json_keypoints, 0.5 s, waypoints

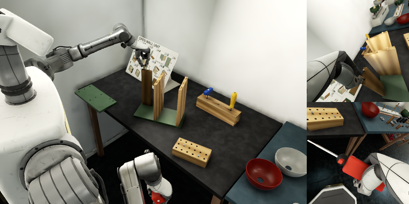R 372 -85 827, -30 25 -92, 76 -52 -39, 0, tips 17 40 129, 24 56 131, 6 49 130, -11 56 129. L 668 541 1061, 5 -1 -100, -93 36 -5, 0, tips 17 -40 134, 18 -60 136, 7 -47 74, -11 -45 65. Base. Camera 96 -550 1736, 40 68 -61, 87 -50 0
{"right": {"points": [408.5, -115.1, 937.6, 364.8, -79.9, 831.1, 380.0, -90.4, 823.3], "thumb": [17.4, 40.4, 128.7], "index": [24.0, 56.4, 131.3], "middle": [6.2, 49.1, 130.2], "ring": [-11.2, 55.8, 129.1]}, "left": {"points": [662.0, 543.0, 1180.7, 658.6, 545.0, 1060.4, 677.2, 537.9, 1061.4], "thumb": [16.8, -39.7, 133.8], "index": [17.8, -60.2, 135.7], "middle": [6.9, -47.4, 73.8], "ring": [-10.6, -44.9, 65.1]}, "base": [0.0, 0.0, 0.000]}

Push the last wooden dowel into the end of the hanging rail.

{"right": {"points": [408.3, -115.2, 938.6, 364.9, -79.8, 832.0, 380.1, -90.3, 824.3], "thumb": [8.4, 61.3, 121.8], "index": [21.8, 45.1, 126.7], "middle": [6.0, 49.3, 129.9], "ring": [-11.2, 54.5, 129.1]}, "left": {"points": [662.8, 542.7, 1173.2, 659.5, 544.5, 1052.8, 678.1, 537.4, 1053.9], "thumb": [16.7, -44.2, 132.3], "index": [17.5, -56.6, 134.4], "middle": [6.9, -47.3, 73.6], "ring": [-10.6, -44.9, 65.0]}, "base": [0.0, 0.1, 0.000]}
